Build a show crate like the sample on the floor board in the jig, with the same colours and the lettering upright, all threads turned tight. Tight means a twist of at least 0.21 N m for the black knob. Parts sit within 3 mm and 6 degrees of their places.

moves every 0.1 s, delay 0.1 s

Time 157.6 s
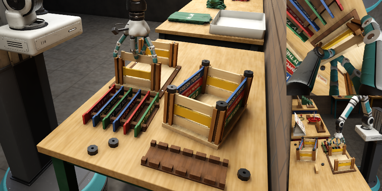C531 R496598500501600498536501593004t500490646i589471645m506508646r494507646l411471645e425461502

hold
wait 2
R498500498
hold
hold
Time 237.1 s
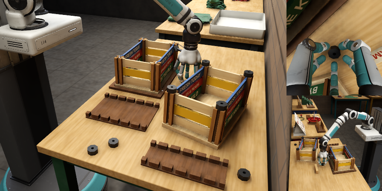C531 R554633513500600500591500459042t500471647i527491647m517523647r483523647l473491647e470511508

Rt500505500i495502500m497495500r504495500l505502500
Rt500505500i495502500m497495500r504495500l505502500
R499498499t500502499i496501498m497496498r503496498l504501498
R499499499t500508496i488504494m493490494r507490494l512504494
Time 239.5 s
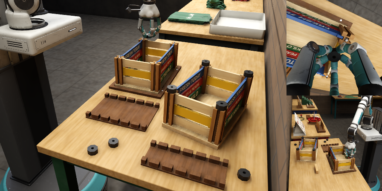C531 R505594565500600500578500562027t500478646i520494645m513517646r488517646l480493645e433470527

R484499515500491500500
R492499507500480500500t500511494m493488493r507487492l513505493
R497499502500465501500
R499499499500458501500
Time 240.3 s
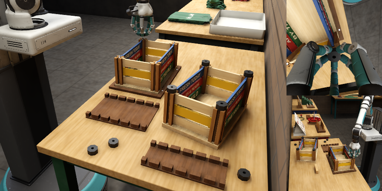C531 R501594569500600500493500600027t500478646i520493645m513517646r488517646l480493645e431469529

R499499500500460500500
R499499500500475499500
hold
R498498499
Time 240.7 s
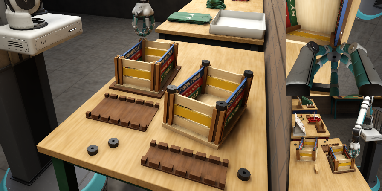C531 R502594570500600500456500590026t500478646i520494645m513517646r488517646l480493645e431469529

hold
hold
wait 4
R499503499
R499506499
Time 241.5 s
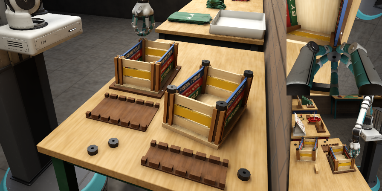C531 R501595569500600500456500590026t500478646i520494645m513517646r488517646l480493645e431469529

R499506500
R499505500
R499504500
R498503499
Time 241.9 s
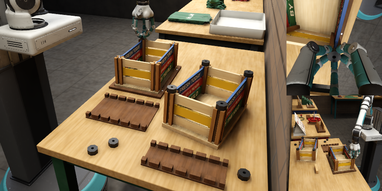C531 R501597570500600500456500590026t500478646i520494645m513517646r488517646l480493645e433470530

hold
hold
R499500500501522500500
R499500500501544500500t500513493m493486492r507486492
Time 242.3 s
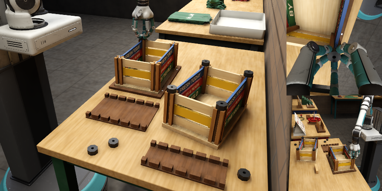C531 R501598569501600500460500592026t500478646i520493645m513517646r488517646l480493645e433470530

R498500500501553500500
R498500500500554500500
R499500500500554501500
R499500500501553500500
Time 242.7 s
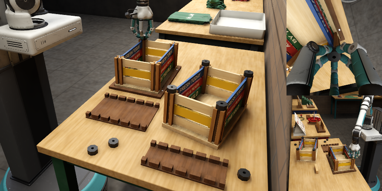C531 R501598570500600500546500589026t500478646i519493645m513517646r488517646l480494645e433470530

R499500500501554500500
R499500500501554500500
R499500500501553500500
R499500500501553500500i485506492m492486492r507485492l515504492
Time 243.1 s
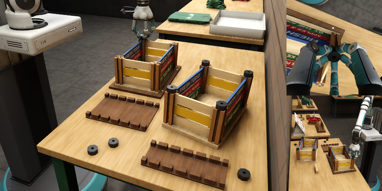C531 R502598569501600500592499538026t500478645i519493645m513517646r488517646l480494645e433470530

R499500500500554500500
R499500500500554500500
R499500500501554500500
R499500500501553500500
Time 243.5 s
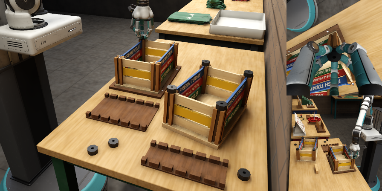C531 R502598570501600500592500460026t500478645i519494645m513517646r488517646l480494645e433470530

R499500500501553500500
R499500500501554500500
R499500500500554500500
R499500500500553500500
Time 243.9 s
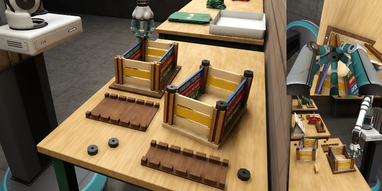C531 R502598569500600501535500406027t500478645i519494645m513517646r488517646l480494645e433470530

R499500500501553500500
R499500500501554500500
R499500500500554500500
R499500500500550500500
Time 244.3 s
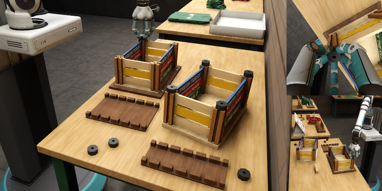C531 R502598569500600501456501410027t500478645i519494645m513517646r488517646l480494645e433470530

R499500500500531500500
R499500500500511500500
hold
hold
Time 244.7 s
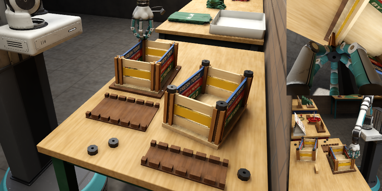C531 R501598569500600500426500432027t500478645i520494645m513517646r488517646l480494645e433470530

Rt500510495i489504495m494489494r505488494l511503495
Rt500503498i496501498m498496498r502496498l504501498
Rt500499500i501500500m500501500r500501500l499500500
hold
Rt500499500m501500500r499500500l499500500
Rt500499500i501500500m501500500r499500500
Rt500497500i503499500m502502500r498502500l497499500
Rt500497500i504498500r497503500l497499500
R499499499m502503500
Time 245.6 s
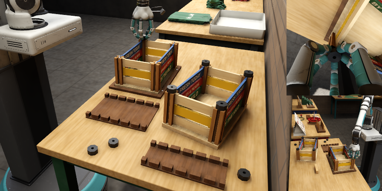C531 R502598570500600500426500432034t500474646i523493646m515520646r486520646l477493645e433471530

Rr498502500l498499500
R499499499500497499500t500498501i502499501r498502500l497499501
R499499499500479499500m501501500
R498498500500459500500t500498501i502500501m501501500
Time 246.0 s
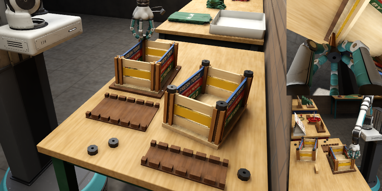C531 R502598569501600500436501423039t500472646i526491646m516522646r483523646l474492646e433470530

R499498500500450500500
R499499499500448500500i501500500l499499500
R499499499500448500500
R498499499500449500500
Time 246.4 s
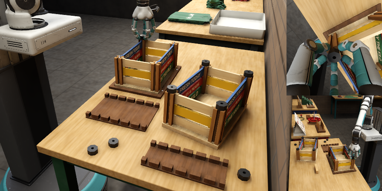C531 R502598570500600500508500400041t500472647i527491647m517523646r483523646l473491646e433470530

R499499500500449499500
R499499500500448499500
R499499499500448500500
R499499499500448500500
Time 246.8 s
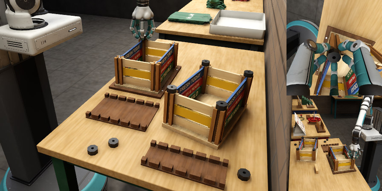C531 R502598570501600501576500435041t500472647i527491647m517523646r483523646l473491646e433470530

R499499499500448500500
R498498500499449499500
R498499500499449499500
R499499500500448500500
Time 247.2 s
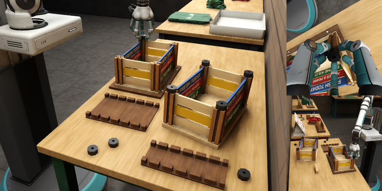C531 R501598570501600500600499497041t500472647i527491647m517523646r483523646l473491646e433470530

R499499499500448500500
R499499499500449500500
R499499499500449500500
R499499499500448499500
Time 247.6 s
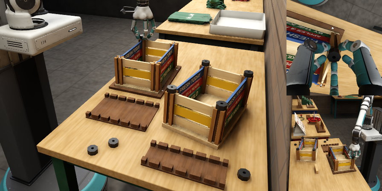C531 R501598570500600501573499569041t500472647i527491647m517523646r483523646l473491646e433470529

R499498499500448499500
R498498500499448499500
R499499500499448500500
R499499500500449500500
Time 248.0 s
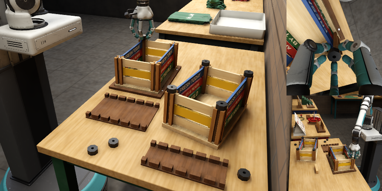C531 R501598570501600500503500600041t500472647i527491647m517523646r483523646l473491646e433470530

R499499499500449500500
R498499499500448499500
R498499499500448499500
R499498499500449499500t500502500i498500500m499499500r501499500l501501500
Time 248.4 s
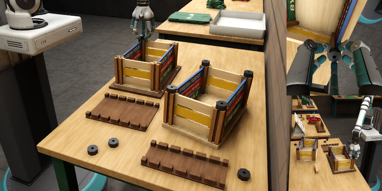C531 R501598570500600501431500573041t500472647i527491647m517523646r483523646l473491646e433470529

R499498499499449500500t500505500i495501500m497497500r503497500l504502500
R499499500499448500500t500505500
R499500500500448500500t500505500i495502500m497497500r503496500l504501500
R499499499500452499500t500505500i495502500m497496500r502496500l504501500
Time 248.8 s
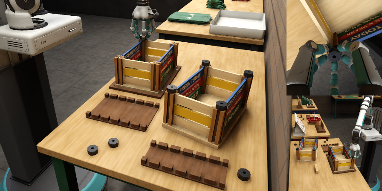C531 R501598570500600500400500503034t500476647i523492647m515521646r485521646l476492646e433470530

R499498499500470499500t500505500i495502500r502496500l504501500
Rt500505500i499500500m497496500r503496500l504501500
Rt500502499i497500499m499499499r501499499l501501499
Rt500510494i485504492m492489493r508489493l513505493
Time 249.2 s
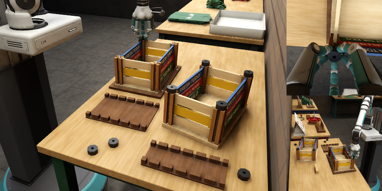C531 R502598569501600500405501468028t500479648i522494648m513519647r486518647l478493647e433470529

R498500500500503500500t500517490i475507485m486480486r514481486l522508486
R498499500501521500500t500517490
R498498500501541500500t500517490i475507485m486481486r514481486l522507486
R498498500500551500500t500519488i473508482m483479483r515479484l525507484
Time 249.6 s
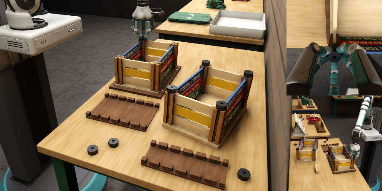C531 R502598569501600501400501498025t500480646i520494646m513517646r488517646l480494646e433470529

R498498500500553501500t500521487i470509480m482477481r517477482l528508482
R498498500501553500500t500522486i469509478m481476480r517476480l529509481
R499498500501552500500
R499498500501552500500
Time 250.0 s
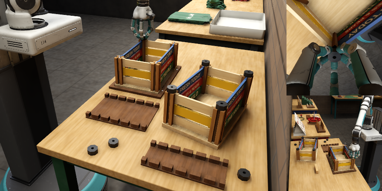C531 R502598569501600500422500562024t500481646i520494646m513516646r488517646l480493646e433470529

R499498500500553500500
R499498500500553500500
R499498500501552500500
R499498500501552500500
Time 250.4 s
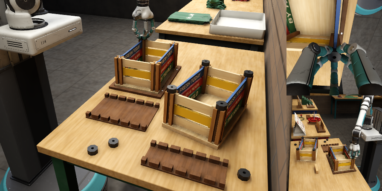C531 R501598569501600500489500599024t500481646i520495646m513516646r488517646l480493646e433470530

R499498500501552500500
R499498501501552500500
R499498500501552500500
R499498500500552500500m480477480l529508480
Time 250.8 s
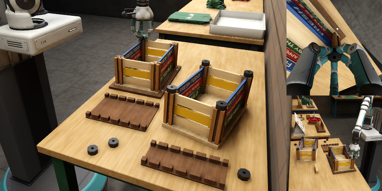C531 R501598569500600500562500578024t500481646i520495646m513516646r488516646l480493646e433470530

R499498500500552500500
R499498500501551500500
R499498500501551500500
R500498500500552500500
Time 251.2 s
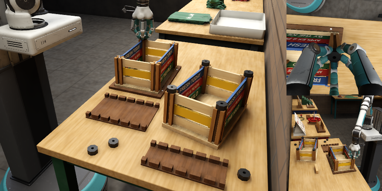C531 R501598569500600500599500512024t500481646i520495646m512517646r487516646l480493646e433470530

R500498500500552500500
R499498500501552499500
R499498500501552499500i469507478r519477480l528510480
R499498499500552500500
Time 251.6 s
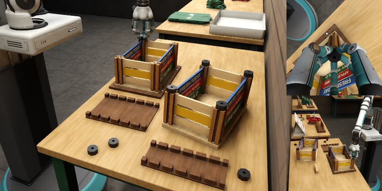C531 R501598570500600501572500431024t500481646i520495646m512517646r487517646l480493646e433470530

R499498499500552500500
R499498499500552500500
R499498499501551500500
R499498499501551500500
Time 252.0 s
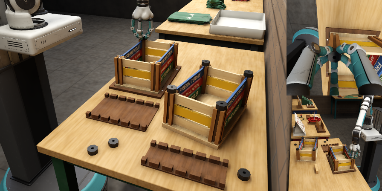C531 R501598570500600500512500401024t500481646i520495646m513517646r488517646l480493646e433470530

R499498499500552500500t500517490i476506485m484482486r514481486l522506486
R499498499500552500500t500506497i491502496m494494496r505493496l508502496
R499498500500548500500t500499500i501500500m500500501r500501500l500501500
R499498500500530500500m500501500l499500500
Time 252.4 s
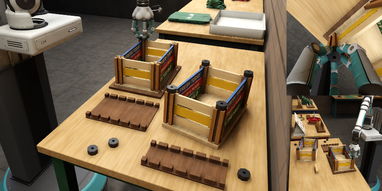C531 R502598570500600501439501421026t500480646i520494647m513517646r487517646l479493646e433470530

R498498500500511500500t500499500m500500499r500501500
R498499499i500500499m500500499l500499499
Rt500498499i502499499m501502499r498501499l498499499
Rt500493500i506498500m503505500r496505500l494498500
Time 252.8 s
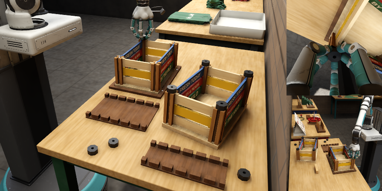C531 R502598570500600501426501433030t500478647i522494647m515518646r487519646l478493646e433470530

Rt500492500i506497500m503506500r496505500l493498501
Rt500494501m502504501r497504501l496498501
Rt500498500i502499500
Rl501500500
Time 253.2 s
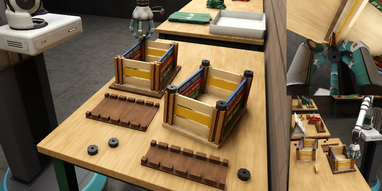C531 R501598570500600501426501433043t500470647i528491646m517524647r483524646l472491646e433470530

hold
hold
R498499499500478500500
R498499499500456499500
R499499499500449499500
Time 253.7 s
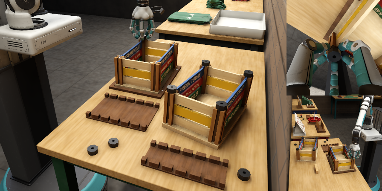C531 R501598569501600501451501413043t500471646i528491646m517524647r483524647l473491646e433470529

R499498499500449500500
R499499499500449500500
R499499500500448499500
R499499500500448499500
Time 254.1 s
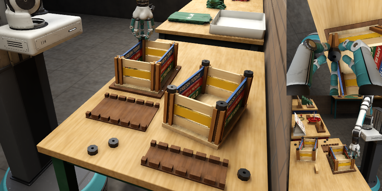C531 R501598569501600501527501404043t500471646i528491646m517524647r483524647l473491646e433470529

R499499499499448500500
R499499499499449500500
R499499500500449500500
R499499500500448500500
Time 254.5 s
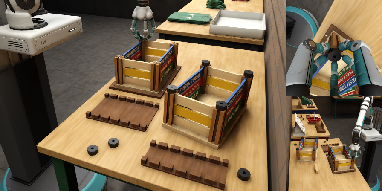C531 R501598569500600500587500450043t500471646i528491646m517524647r483524647l473491646e433470530

R499499499500448500500
R498499499500448499500
R498499499500449499500
R499498500500449500500
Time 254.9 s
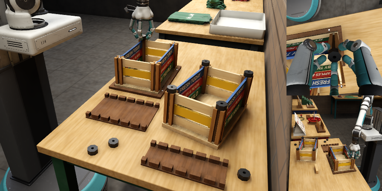C531 R501598569501600501597499526043t500471646i528491646m517524647r483524647l473491646e433470529

R499498500500448500500
R499499499499448499500
R499499499499448499500
R499499500500449500500
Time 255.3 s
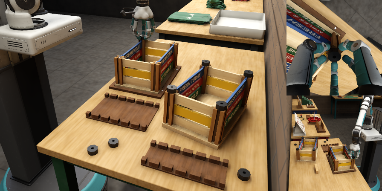C531 R501598569501600500550499587043t500471646i528491646m517524647r483524647l473491646e433470529

R499499499500449500500
R499499499500448500500
R498499499500448499500
R498499499500449499500
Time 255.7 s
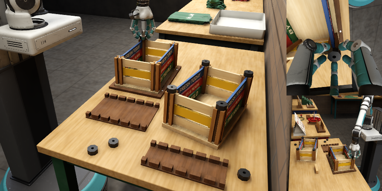C531 R501598569501600501465499594043t500471646i528491646m517524647r483524647l473491646e433470529

R499499500499449499500
R500499500499448500500
R499499500500448500500t500501500i499500500m499498500r501499500l501501500
R498499499500448500500t500504500i496501500m497496500r503496500l504502500
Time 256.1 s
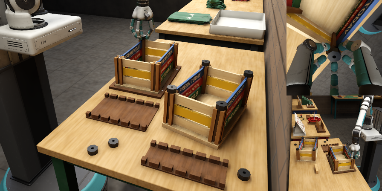C531 R501598570500600501409500542042t500471646i528491646m517523647r483524647l473491646e433470530

R498499499500448499500m497496500
R499499499500449499500t500504500i496501500m497496500r503496500l504501500
R499498499500452500500t500504500i496501500m496495500r503496500l504501500
R499499499500470500500t500504500i496501500r503496500l504501500
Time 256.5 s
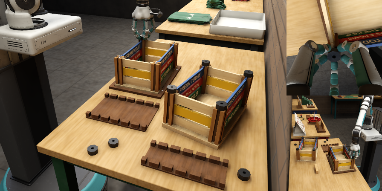C531 R501598569500600501403500477032t500476646i524492646m514519647r486519647l477493646e433470529

Rt500504500i496501500m496495500r503496500l504501500
Rt500499500i495501500m499499499r500499499l502501500
R499499500500500500500t500501499i499500499m498497498r502497498
R499499500500503500500t500510495i488504493m491488492r509488492l513505493
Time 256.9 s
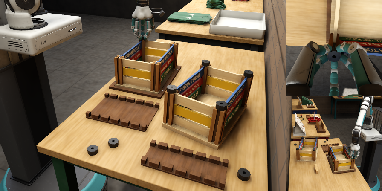C531 R501598569500600501405500468029t500476647i521493647m512518647r486518647l479493647e433470529

R499499500500522500500t500519490i477508485m484478484r516478485l524508485
R499499500500541500500t500523486i470510479m480473477r520473478l531510478
R499498499500550500500t500522487l530509479
R499498499500552500500i472511480m481474478r517473479
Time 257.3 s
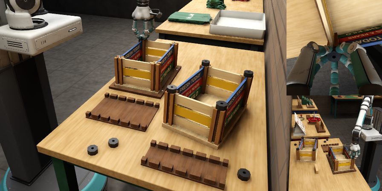C531 R501598569500600500402500519025t500479646i519493645m511516646r489518646l480494646e433470530

R499498499500552500500l530508479
R499498499500552500500
R499498499500552500500
R499498499500552500500
